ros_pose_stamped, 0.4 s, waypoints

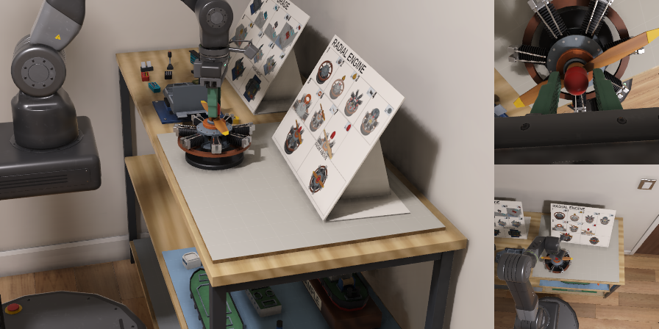R 442 -86 137, 0 0 -100, -37 -93 0, 38. Base. Camera 67 -1748 836, 24 86 -44, 97 -26 1
pose: {position: {x: 0.4419, y: -0.0863, z: 0.1374}, orientation: {x: 0.982, y: -0.188, z: 0.000, w: 0.000}}
gripper: {position: 0.0381}
base: {forward: 0.0000, left: 0.0000, turn_left: 0.000}

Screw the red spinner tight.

gripper: {position: 0.0201}
base: {forward: 0.0001, left: 0.0001, turn_left: 0.000}
